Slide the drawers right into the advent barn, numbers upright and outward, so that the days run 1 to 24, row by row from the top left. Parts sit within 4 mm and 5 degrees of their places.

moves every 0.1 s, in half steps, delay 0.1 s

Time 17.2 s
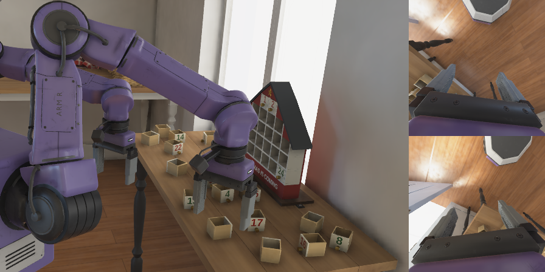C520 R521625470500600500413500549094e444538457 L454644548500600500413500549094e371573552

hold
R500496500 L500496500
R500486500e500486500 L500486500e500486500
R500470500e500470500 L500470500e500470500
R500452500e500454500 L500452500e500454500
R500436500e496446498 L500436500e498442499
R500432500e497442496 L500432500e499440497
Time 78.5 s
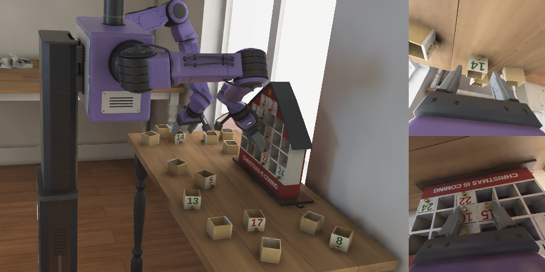C520 R560651658554582521464500593066e537567572 L490675738468582548417500444066e475551718

R454508481500474500500 L493542510
R462510483500464500500 L495522504500500500460
R470512485500454500500 L499508502500500500460
R473514486500450500500 L500502500500500500460
R473514486500448500500 L500502500500500500490
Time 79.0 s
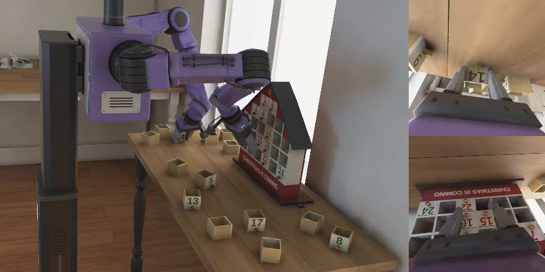C520 R552652654549581531446500584066e538567566 L489681739468582548417500444049e476558719

R473514486499448502500 L500498500500500500490
R473514486499448502500e501502449 L500480500500500500490
R473514486499450502500e500506451 L501458498
R473512486500450500500e499500457 L505430496500504500500
R472512484500448500500e498494459 L509414487500510500500
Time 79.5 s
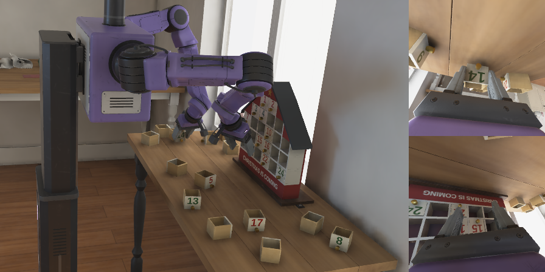C520 R547655652535582545421500561066e538567556 L489678739468582548417500444049e476556719

R471512483500448500500 L521422472500524500500
R472514481500448500500 L532442455499536502500
R472514481500450500500 L540464444499544502500
R473514482500448500500 L547476439499548502500
R471514483500448500500 L548482437500550500500
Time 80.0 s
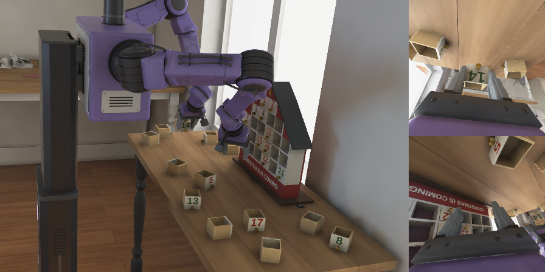C520 R541658648518582555405501530066e538565550 L494665732478582553408500462049e474544715

R469514482500448500500 L549484435500552500500
R469514482500448500500e483418572 L546486436500552500500
R472512481500450500500 L547486434500552500500
R475512478500450500500 L547486434500552500500
R476512477499450502500 L549484435500550500500
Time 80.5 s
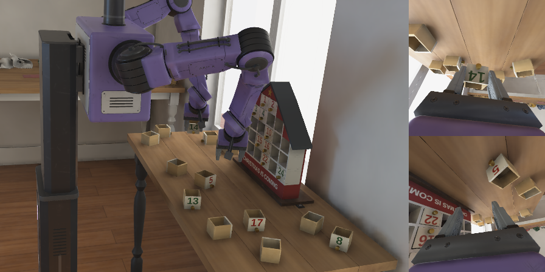C520 R535661645497582557400501495066e536553558 L504662720497582558400499495049e478540706

R474512476499450502500 L548486432500550500500
R472512475499448502500 L548484432500550500500
R470512476499448502500 L549484431498552499500
R472514477500448500500 L549484431498552499500
R470516476498448499500 L549486431498552499500
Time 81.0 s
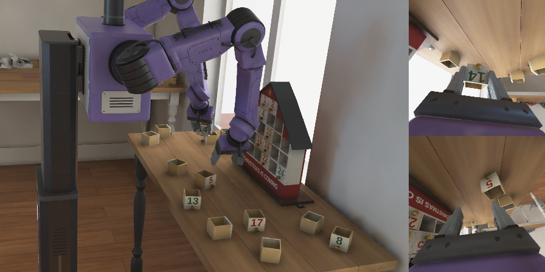C520 R530663640478582553408500461066e530543575 L513659707517582555405499530049e480537698

R472518477498448499500 L548486432500552500500
R472524475500448500500 L549484431500552500500
R473530477500452500500 L547484430500550500500
R479530480500462500500 L545484429500550500500
R487524486500476500500 L545484429500552500500
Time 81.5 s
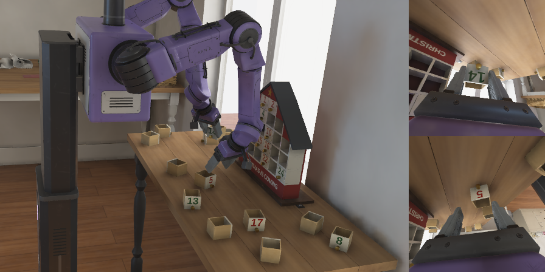C520 R525668636462582542426501432066e529546582 L523657693534582546420500561049e481534691

R494514495500486500500 L545484429500552500500
L546484427500552500500
R498502499 L550484429500552500500
L552484432498550499500
L561486446498544499500
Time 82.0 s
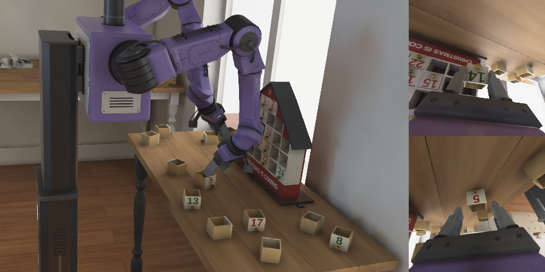C520 R523670635458582539433500426066e529548584 L532654679548582531446499584049e481532686

L565488461498536499500
L558492483500524500500
L544496498
L526498502
hold
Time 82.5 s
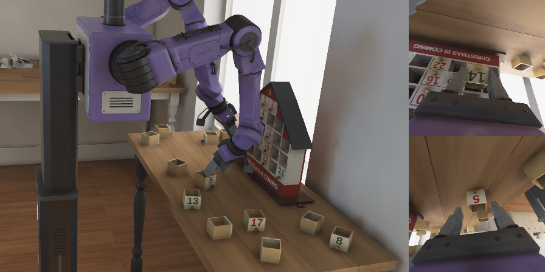C520 R523670634458582539433500426066e529548584 L543652674553582521464500593049e482532685

hold
hold
L500500500
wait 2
L501498503
L503496504499500497500
L504496505
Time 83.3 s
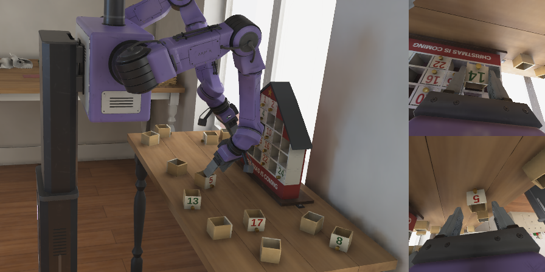C520 R523670635458582539433500426066e529548584 L544652674553582521464500593049e482533685

L509498505
L517498506
L524498510
L521498508
hold
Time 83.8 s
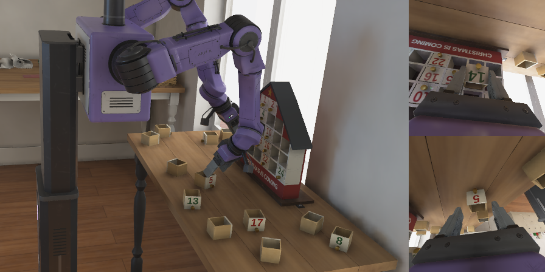C520 R523670635458582539433500426066e529548584 L547651675554582520464500593049e482533686

L505500503
hold
hold
L512500504
L524500510
L532500512
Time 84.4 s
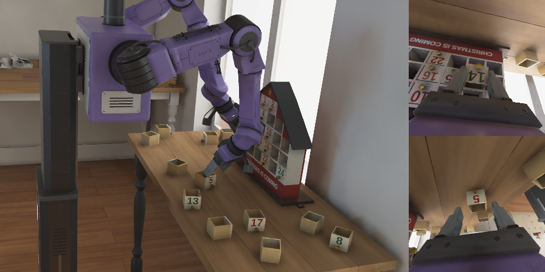C520 R523670635458582539433500426066e529548584 L548651676554582520464500593049e482534686

L532498512
L525498508
L517500506500500500514
hold
hold
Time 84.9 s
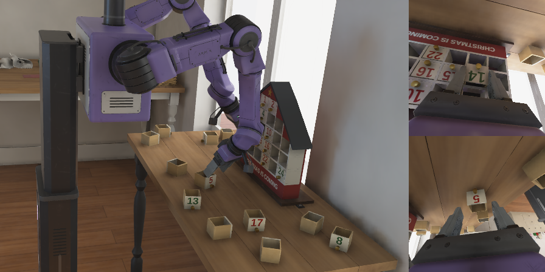C520 R523670635458582539433500426066e529548584 L554651678554582520464500593060e483535685

hold
L495498497
L470498489
L447498475
L453500456
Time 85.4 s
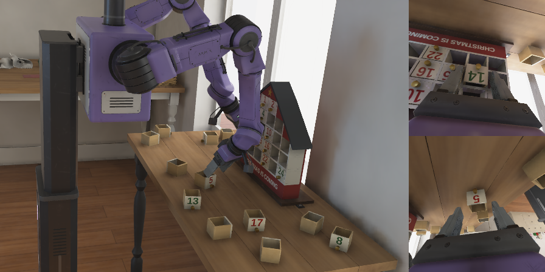C520 R523670635458582539433500426066e529548584 L552651677554582520464500593063e483535685

L481500445
L522500462
L551500488
L558500509
L550500516
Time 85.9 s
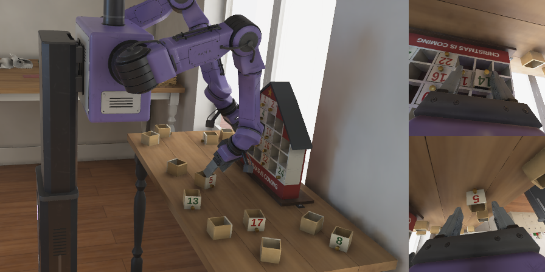C520 R523670634458582539433500426066e529548584 L552651671554582521464500593063e484534681

R499500502 L530500511
hold
hold
hold
hold
